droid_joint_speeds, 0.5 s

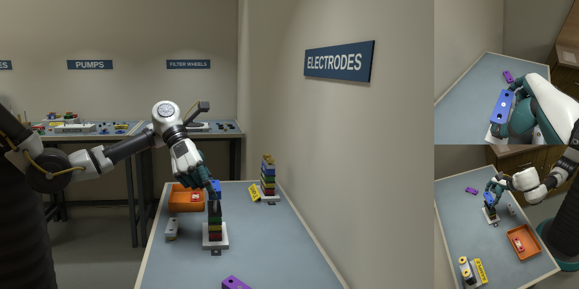R joints 26 3 82 -44 -96 117, 524 -393 139, 48 -23 -85, -44 -90 0, 46, tips 14 5 124, 15 86 125, 6 45 63, -10 43 56, -22 41 51. Torso joints 441. Base. Camera 196 -998 432, 48 84 -26, 87 -49 0

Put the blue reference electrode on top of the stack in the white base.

[-0.02, 0.00, -0.02, 0.00, 0.02, 0.03, 0.68, 0.000, 0.000, 0.000, 0.000, 0.000, 0.000, 0.000, 0.000, 0.000, 0.000, 0.000, 0.000, 0.000, 0.000, 0.000, 0.000, 0.000, 0.000, 0.000]
